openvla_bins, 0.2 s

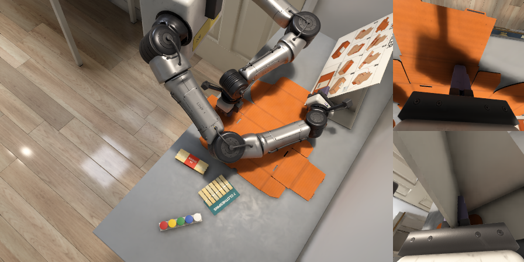R 481 -147 1197, 44 -72 54, 71 65 28, 3. L 115 -73 1201, -4 47 88, 64 -66 38, 0. Base. Camera 1893, 6 -47 -88

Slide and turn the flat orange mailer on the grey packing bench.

128 128 128 128 128 128 0 128 128 128 128 128 128 0 128 128 128
